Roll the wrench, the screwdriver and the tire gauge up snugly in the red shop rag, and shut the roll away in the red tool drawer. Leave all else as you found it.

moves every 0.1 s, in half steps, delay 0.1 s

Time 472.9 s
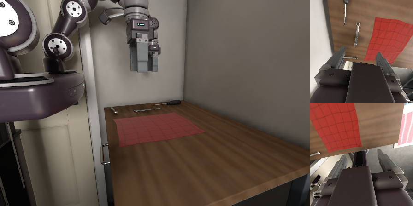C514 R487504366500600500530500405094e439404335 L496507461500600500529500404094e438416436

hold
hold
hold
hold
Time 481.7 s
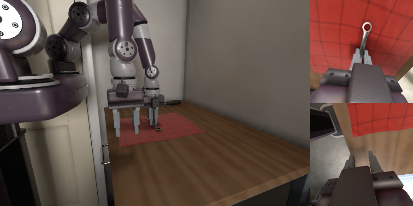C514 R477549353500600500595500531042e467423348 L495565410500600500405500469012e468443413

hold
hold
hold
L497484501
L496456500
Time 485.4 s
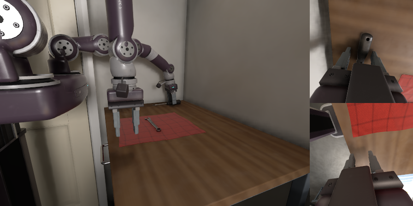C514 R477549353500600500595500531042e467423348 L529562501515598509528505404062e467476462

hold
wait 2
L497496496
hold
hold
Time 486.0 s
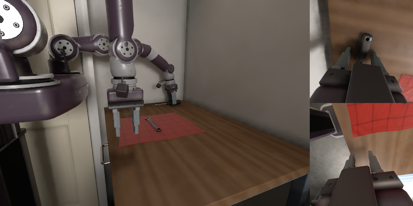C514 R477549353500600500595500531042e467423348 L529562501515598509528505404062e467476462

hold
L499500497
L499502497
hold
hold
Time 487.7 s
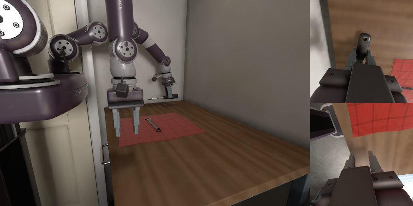C514 R477549353500600500595500531042e467423348 L522550491516598508519505402031e464454457

L472500409497538501500
L472500409497538501500
L472500409497538501500
L472500409499540502500
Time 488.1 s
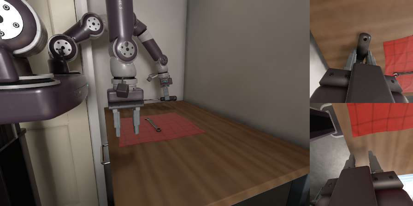C514 R477549353500600500595500531042e467423348 L517550473517598503492504400031e462444449

L472500409499540502500
L472500409497538501500
L471502408496538503500e503480461
Re498500499 L471500408496538503500e505480462
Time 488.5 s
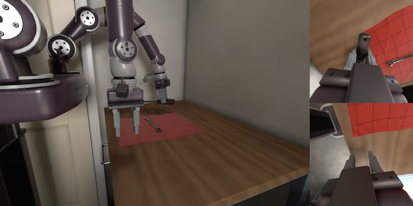C514 R477549353500600500595500531042e467423348 L512550455517599498466504406031e461439441

L472500409497538501500
L472502409497538501500
L472500409497538501500
L472500411497538501500
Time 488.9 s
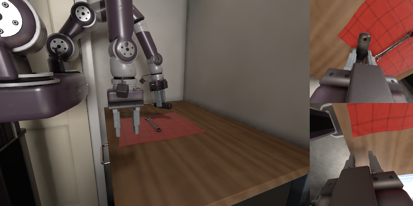C514 R477549353500600500595500531042e467423348 L506551436514599493442502419031e461435433

L472500411497538501500
L470500410497540501500
L470500410497540501500
L470500410497538501500
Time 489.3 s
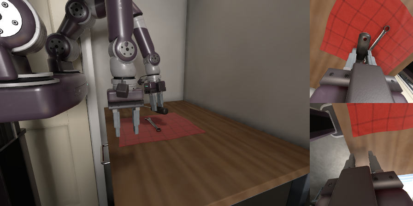C514 R477549353500600500595500531042e467423348 L500551418511599488422501438031e460433423

L473502412497536501500
L476512420497534501500
L478526434497530501500
L486536460498518499500
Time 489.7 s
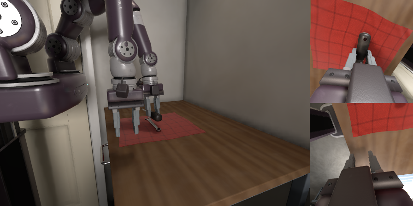C514 R477549353500600500595500531042e467423348 L495553401507599485408500460031e460434413

L493540486
L499534497
L499522502500500500500
L497510501
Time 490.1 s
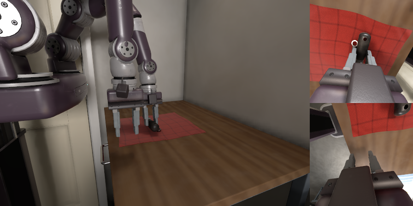C514 R477549353500600500595500531042e467423348 L493561395506599484406500467031e462440409

hold
hold
L498498499
hold
hold
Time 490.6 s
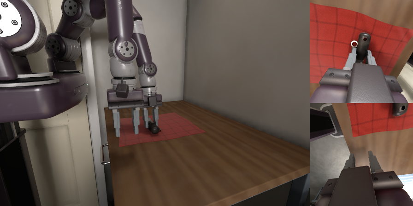C514 R477549353500600500595500531042e467423348 L493562395505599484406500467031e463441409

L497498501
L497500501
hold
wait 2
L497498501500500500517
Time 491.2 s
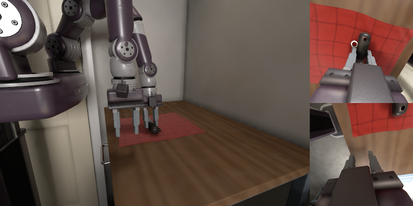C514 R477549353500600500595500531042e467423348 L493562396505599484406500467031e463442409

hold
hold
hold
L497484501506500501500
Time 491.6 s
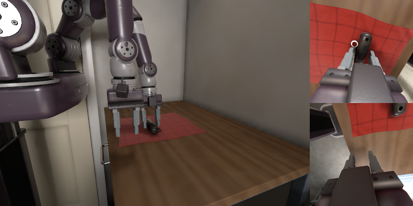C514 R477549353500600500595500531042e467423348 L493562396505599484406500467048e463442409

L498460499515502505500
L487446514521502508494
L466446539523500509500
L445460565517498506500
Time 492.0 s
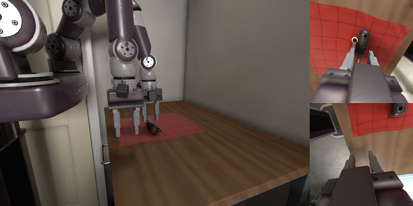C514 R477549353500600500595500531042e467423348 L492554398502600494405500468042e462435407

L432482578508496502500
L426496585502494501500
L426500586502494501500
L426502585502494501500e488486558
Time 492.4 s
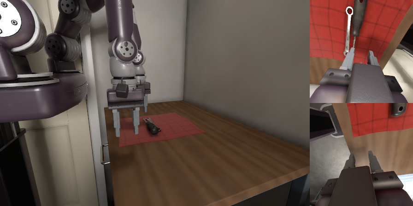C514 R477549353500600500595500531042e467423348 L478551413500600499406500465042e456428414

L426502585
L426502586502496501500
L424502585502494501500
L424500585500494500500
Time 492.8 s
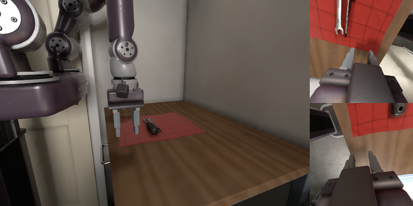C514 R477549353500600500595500531042e468423349 L463552431500600500407500462042e452425427

L428498585500494500500
L430498586
L430496586502494501500
L435502580
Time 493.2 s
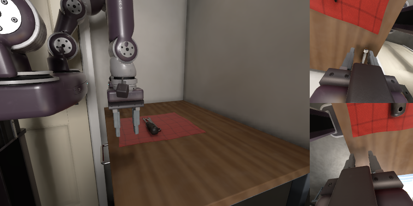C514 R477549353500600500595500531042e467423348 L448553448501600499409500459042e445425444

L445516569504496502500
L463530549
L483538523501498503500
L495536506
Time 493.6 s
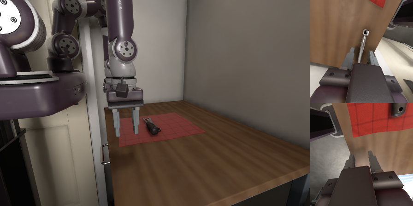C514 R477549353500600500595500531042e467423348 L438558460501600500410500457042e433430454

L499528502
L500520500503500499500
L498518499
L498512499
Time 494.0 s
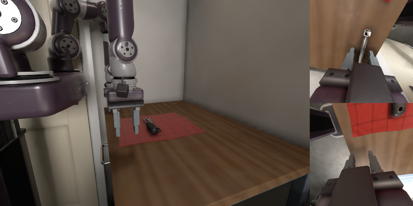C514 R477549353500600500595500531042e467423348 L438564460500600500410500456042e432437455

hold
hold
hold
L499500497500500500460
L499500497500500500460
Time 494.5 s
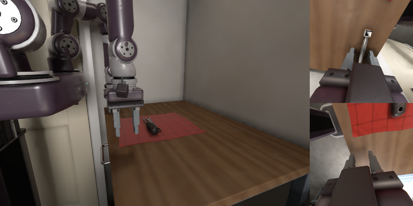C514 R477549353500600500595500531042e467423348 L438565461500600500410500456042e432438454

L498498499500500500475
L498498499
L498484499
L499458497
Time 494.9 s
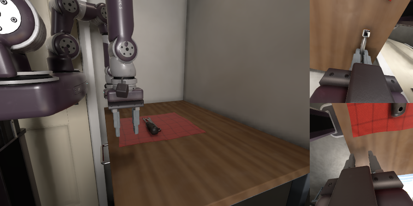C514 R477549353500600500595500531042e467423348 L438565461500600500410500456011e432438454

L512440488
L532438471500502500500
L553454450500504500500
L571478434498506499500
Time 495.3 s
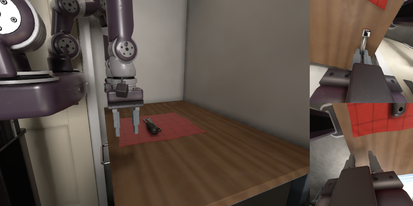C514 R477549353500600500595500531042e467423348 L441555458500600501410500457011e434428451

L581496423498506499500
L584502422498506499500
L582504422498506499500
L581504419498506499500
